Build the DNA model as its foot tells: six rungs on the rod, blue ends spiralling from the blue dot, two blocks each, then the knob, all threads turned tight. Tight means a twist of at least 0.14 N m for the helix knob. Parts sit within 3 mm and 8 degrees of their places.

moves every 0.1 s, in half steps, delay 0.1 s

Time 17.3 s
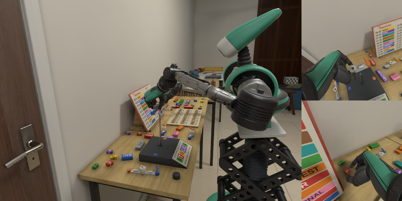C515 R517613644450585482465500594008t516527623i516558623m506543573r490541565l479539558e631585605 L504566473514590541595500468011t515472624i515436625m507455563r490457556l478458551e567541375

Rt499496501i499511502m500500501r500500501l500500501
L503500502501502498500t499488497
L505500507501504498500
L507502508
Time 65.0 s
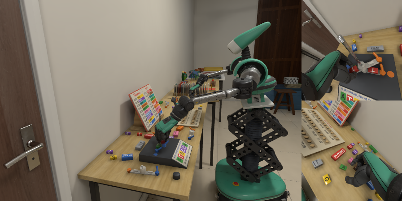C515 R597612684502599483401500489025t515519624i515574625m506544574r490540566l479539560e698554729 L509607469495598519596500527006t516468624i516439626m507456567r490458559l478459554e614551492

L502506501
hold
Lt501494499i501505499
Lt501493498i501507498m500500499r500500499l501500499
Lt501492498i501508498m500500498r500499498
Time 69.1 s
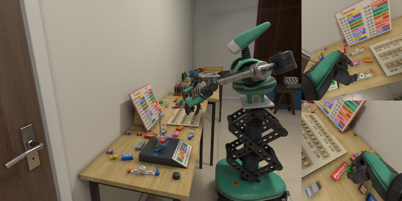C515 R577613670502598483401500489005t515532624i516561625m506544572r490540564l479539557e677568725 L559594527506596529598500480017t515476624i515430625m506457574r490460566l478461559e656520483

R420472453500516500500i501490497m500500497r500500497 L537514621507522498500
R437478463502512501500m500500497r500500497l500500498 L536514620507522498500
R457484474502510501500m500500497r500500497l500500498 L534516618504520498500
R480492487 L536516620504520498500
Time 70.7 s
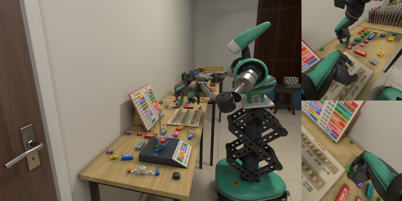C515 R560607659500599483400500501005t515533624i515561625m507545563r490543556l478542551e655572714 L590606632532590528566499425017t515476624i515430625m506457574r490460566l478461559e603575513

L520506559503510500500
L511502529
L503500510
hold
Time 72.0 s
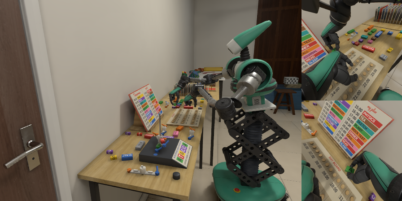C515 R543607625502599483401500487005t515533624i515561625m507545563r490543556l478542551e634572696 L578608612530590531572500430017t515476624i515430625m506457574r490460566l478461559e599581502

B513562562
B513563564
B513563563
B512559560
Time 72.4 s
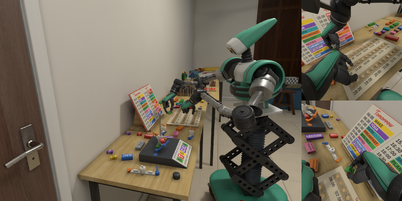C515 R527607572506599484405500468005t515533624i515561625m507545563r490543556l478542551e603572660 L564608567524590537584500445017t515476624i515430625m506457574r490460566l478461559e606581463

B511554554
L503498505500500500500 B510546547
L503498505 B509537538
B507527528
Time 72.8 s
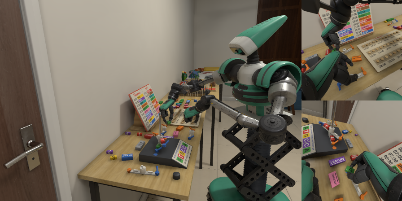C515 R523607527508599485411500454005t515533624i515561625m507545563r490543556l478542551e583572624 L560608528518590541591500459017t515476624i515430625m506457574r490460566l478461559e618581430

B505516516
hold
hold
hold
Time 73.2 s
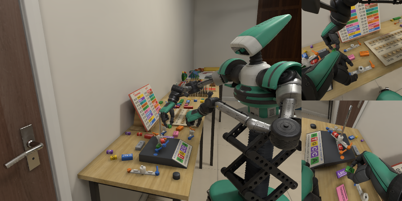C515 R522607516509599486413500450005t515533624i515561625m507545563r490543556l478542551e577572611 L559608518516590541593500463017t515476624i515430625m506457574r490460566l478461559e623581420

hold
hold
hold
hold
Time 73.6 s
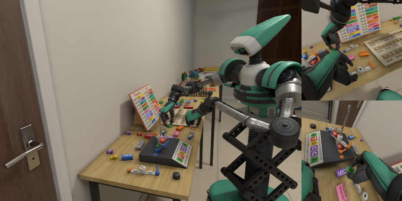C515 R522607516509599485413500450005t515533624i515561625m507545563r490543556l478542551e577572612 L559608518516590541593500463017t515476624i515430625m506457574r490460566l478461559e623581420

hold
R493480487500504500500
R483460469500508500500
R473442451500510500500
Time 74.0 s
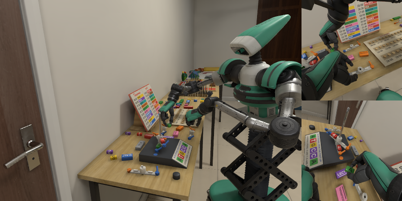C515 R521604514508599485412500452005t515533624i515561625m507545563r490543556l478542551e576571610 L559608518516590541593500463017t515476624i515430625m506457574r490460566l478461559e623581420

R464436439500514500500
R455442424500516500500
R451464413500518500500
R453504417499516502500
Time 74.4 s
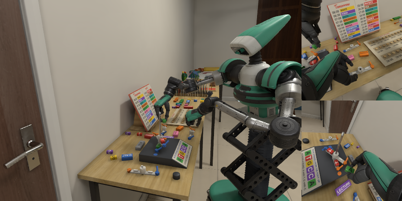C515 R512592500507598484408501462005t515533624i515561625m507545563r490543556l478542551e569566595 L559608518516590541593500463017t515476624i515430625m506457574r490460566l478461559e623581420

R459538429499514502500
R473552453499510502500
R487546477
R495528493
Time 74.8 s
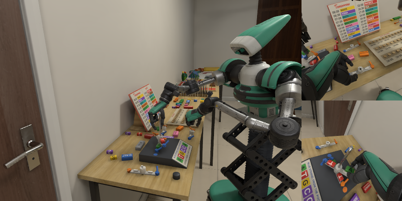C515 R505599486506598483405501470005t515533624i515561625m507545563r490543556l478542551e567564577 L559608518516590541593500463017t515476624i515430625m506457574r490460566l478461559e623581420

hold
hold
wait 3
R501500498
hold
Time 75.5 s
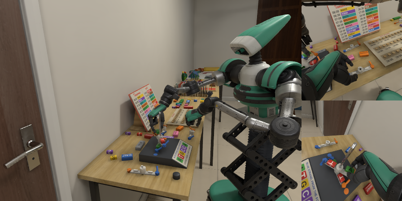C515 R505602486505598483405500470005t515533624i515561625m507545563r490543556l478542551e567566576 L559608518516590541593500463017t515476624i515430625m506457574r490460566l478461559e623581420

hold
hold
R503500500500502500500
R506504499497504500500
R507508498496506502500
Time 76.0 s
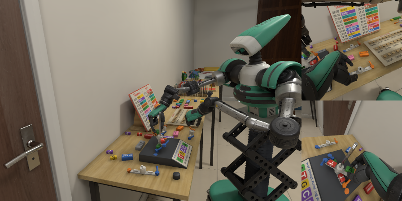C515 R505602486505598483404500471005t515533624i515561625m507545563r490543556l478542551e567566576 L559608518516590541593500463017t515476624i515430625m506457574r490460566l478461559e623581420

R504508498
R503508500500502500500
R500508500
R500510500t502510497
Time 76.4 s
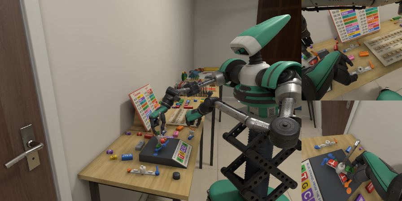C515 R506604485504598481404499474005t515533624i515561625m507545563r490543556l478542551e568567577 L559608518516590541593500463017t515476624i515430625m506457574r490460566l478461559e623581420

R500508500
R500508500
R500508500
R500508500
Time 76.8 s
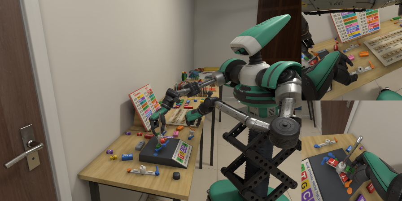C515 R506606485504598481404499474005t516533624i515561625m507545563r490543556l478542551e568568576 L559608518516590541593500463017t515476624i515430625m506457574r490460566l478461559e623581420

R500508500500496500500
R498508499500490500500
R497504500500490500500
hold
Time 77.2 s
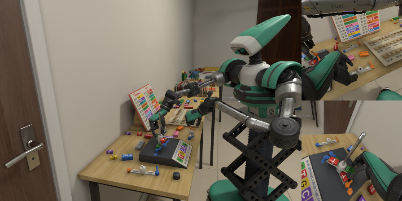C515 R505608485505598482405499469005t516533624i516561625m507545563r490543556l478542551e568568577 L559608518516590541593500463017t515476624i515430625m506457574r490460566l478461559e623581420

hold
Rt501509498i502491498 L500516520t500502500i500499500
R500498500t500504499i500496499 L499536540500502500500t500505500i500495500
Rt500499500i500501500 L499552543
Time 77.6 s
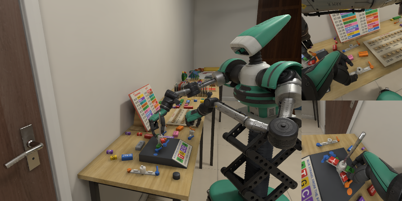C515 R505608485505598482405499468005t516533624i516561625m507545563r490543556l478542551e568568577 L559610521517590541593500462018t515477624i515430626m506457574r490460566l478461559e622582421

Rt500499500 L498558534500502500500
Rt500498500i500502500 L500554520
R500496500t500498500i500502500 L502542507
R499482504t500495500i500504500m500500501e500500503 L501522498499500502500
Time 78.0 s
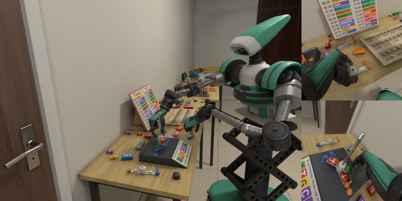C515 R505607485505598482405499468009t516530624i515563625m507545563r490543556l478542551e568568577 L559622527517590540592500461024t515481624i515426626m506457574r490460566l478461559e621587427

R499466512t500495500i500505500m500499505r500499502l500500503
R498458516t500496500m500499504r500498506l501498505
R496458515m500500506r500498504l501498506
R498474506i500501500m499500506r500499506l500499503
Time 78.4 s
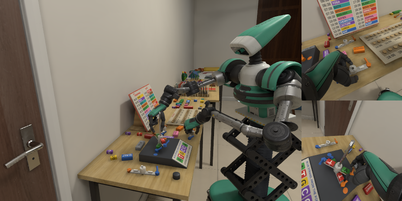C515 R504600488505598481405499468016t515525624i515568625m507544567r490541560l478541555e567567578 L559624527517590540592500461024t515481624i515426626m506457574r490460566l478461559e622588427

Rm499500506r500499505l500500502
Rm500499503l500500502
Rm500500502
R502498504r500500501 Lt500497500i500503500
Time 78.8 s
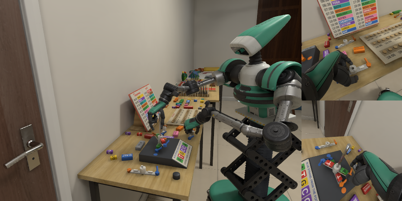C515 R504598488505598482405499468016t515525624i516569625m506543573r490540565l478540558e567565579 L559624527517590540592500461024t515481624i515426626m506457574r490460566l478461559e622588427

R507496526502500501500l500499501 L499502502t500494500i500506500
R512494553506498502500 L497504500
R519492583509496502500 Lt500496500i500506500
R524490605510496503500 Lt500496500i500506500
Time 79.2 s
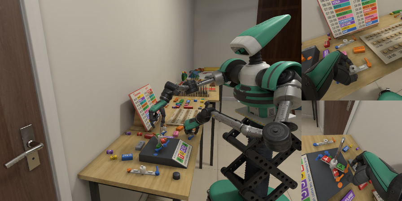C515 R506597496504599484405498467016t515525624i516569625m506543574r490540566l478539559e567566584 L559624527517590540592500461016t515475624i515431626m506457574r490460566l478461559e622588427

R527488615512496504500l501500500e523502597 Li500506500
R529488619515496504500 Lt499496500i500506500
R529488622515496504500 Lt500498499i500504499
R529488622513494503500 L500494500t500493498i501507497m500500498r500500499l501500499
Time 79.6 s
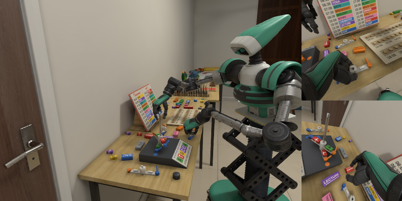C515 R511595522500600493406498465016t515525624i516569625m506543574r490540566l479539559e572565606 L559624527517590540592500461012t515473625i515435626m506457574r490460566l478461559e622588427

R529488622513494503500 L500472497t501489497i502511496m500500497r500500497l501500497
R527488621513496503500 L495444491500498500500t501488497m500500497
R527486621515496504500 L484428472500484500500m500500497r500500497
R529488622515494504500 L473422451500470500500m500500497r500500497l500500498e499470476
